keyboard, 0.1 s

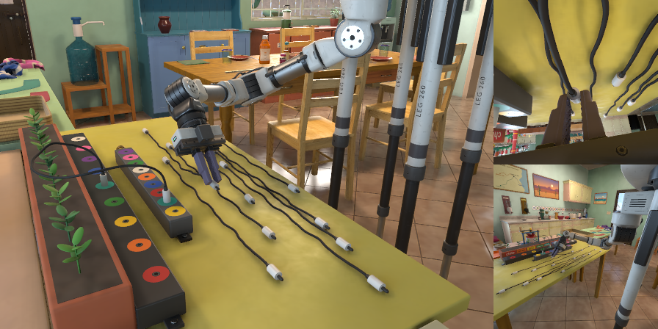R -75 379 836, 35 72 -60, 81 8 57, 13. Base. Camera 434, 0 38 92, 100 -1 0

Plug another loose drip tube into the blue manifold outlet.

> a5 r8 w1 i2 q4 j6 x13
